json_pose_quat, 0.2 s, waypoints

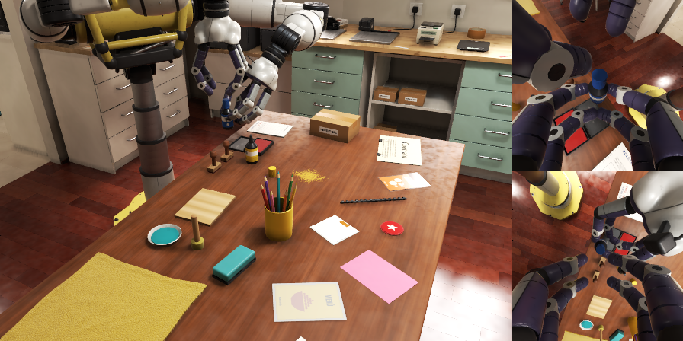R 683 93 248, -1 -1 -100, 58 81 -2, 42, tips 29 -34 234, 29 34 234, -29 34 234, -29 -34 234. L 661 147 117, 0 -68 -73, -100 1 0, 35, tips 29 31 234, 29 -29 233, -29 -10 227, -29 10 227. Camera 1994 -514 739, -76 42 -50, 50 86 -3
{"right": {"position": [0.683, 0.093, 0.248], "rotation": [0.005, -0.305, -0.952, 0.008], "gripper": 0.042, "thumb": [0.029, -0.034, 0.234], "index": [0.029, 0.034, 0.234], "middle": [-0.029, 0.034, 0.234], "ring": [-0.029, -0.034, 0.234]}, "left": {"position": [0.661, 0.147, 0.117], "rotation": [0.259, 0.656, -0.660, 0.258], "gripper": 0.035, "thumb": [0.029, 0.031, 0.234], "index": [0.029, -0.029, 0.233], "middle": [-0.029, -0.010, 0.227], "ring": [-0.029, 0.010, 0.227]}}

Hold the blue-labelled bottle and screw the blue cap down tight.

{"right": {"position": [0.684, 0.103, 0.244], "rotation": [0.000, -0.304, -0.953, 0.000], "ring": [-0.029, -0.034, 0.235]}, "left": {"position": [0.660, 0.147, 0.117], "rotation": [0.260, 0.656, -0.660, 0.257], "gripper": 0.020, "thumb": [0.030, 0.004, 0.223], "index": [0.030, 0.008, 0.218], "middle": [-0.029, 0.005, 0.220], "ring": [-0.029, -0.007, 0.219]}}
